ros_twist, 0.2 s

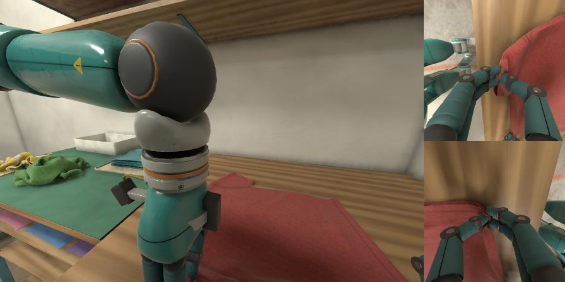R 370 -206 35, -1 0 -100, -100 0 1, 0, tips 0 -18 143, 12 -4 144, -12 -4 144. L 306 97 73, 0 0 -100, 100 -4 0, 0, tips 0 15 143, 12 4 144, -12 3 144. Base. Head 18 14. Camera 197 28 286, 92 29 -24, 30 -95 0

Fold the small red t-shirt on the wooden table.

right_twist: {linear: {x: 0.018, y: -0.001, z: 0.034}, angular: {x: 0.00, y: 0.10, z: 0.00}}
right_gripper: {position: 0.000}
right_thumb: {thumb_x: 0.000, thumb_y: 0.000, thumb_z: 0.000}
right_index: {index_x: 0.000, index_y: 0.000, index_z: 0.000}
right_middle: {middle_x: 0.000, middle_y: 0.000, middle_z: 0.000}
left_twist: {linear: {x: 0.035, y: 0.007, z: 0.093}, angular: {x: 0.01, y: 0.00, z: -0.19}}
left_gripper: {position: 0.000}
left_thumb: {thumb_x: 0.000, thumb_y: 0.000, thumb_z: 0.000}
left_index: {index_x: 0.000, index_y: 0.000, index_z: 0.000}
left_middle: {middle_x: 0.000, middle_y: 0.000, middle_z: 0.000}
cmd_vel: {linear: {x: 0.000, y: 0.000}, angular: {z: 0.00}}
head: {pan: 0.00, tilt: 0.00}
